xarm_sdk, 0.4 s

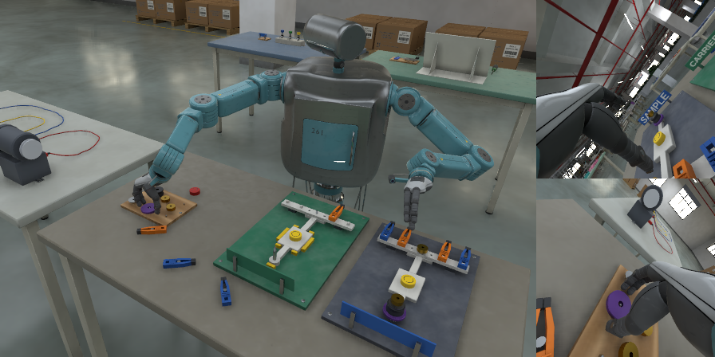R 597 -482 24, 0 -1 -100, -33 -94 0, 60, tips 15 9 124, 24 84 126, 6 85 125. L 570 291 131, 70 8 -71, -71 19 -68, 96, tips 15 12 123, 21 -106 124, 4 -106 125. Base. Camera 1479 175 748, -82 -25 -51, -30 95 2
right.set_servo_cartesian([597.3, -482.4, 24.3, 179.7, -0.2, -19.4])
right.set_gripper_position(533)
right.move_thumb(15.0, 9.2, 124.3)
right.move_index(23.8, 83.9, 125.6)
right.move_middle(6.1, 84.7, 125.1)
left.set_servo_cartesian([570.4, 290.7, 131.1, -136.0, 10.8, -94.5])
left.set_gripper_position(850)
left.move_thumb(15.2, 12.0, 123.1)
left.move_index(21.2, -105.7, 124.2)
left.move_middle(4.1, -106.2, 125.3)
base.move(0.0, 0.0, 0.0)

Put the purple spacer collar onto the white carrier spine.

right.set_servo_cartesian([596.7, -481.6, 21.3, 179.7, -0.1, -18.9])
right.set_gripper_position(334)
right.move_thumb(15.0, 15.2, 124.3)
right.move_index(23.8, 77.2, 125.6)
right.move_middle(6.0, 77.7, 125.1)
left.set_servo_cartesian([570.6, 290.3, 131.3, -136.1, 10.8, -94.5])
left.move_index(21.2, -105.6, 124.3)
left.move_middle(4.1, -106.1, 125.3)
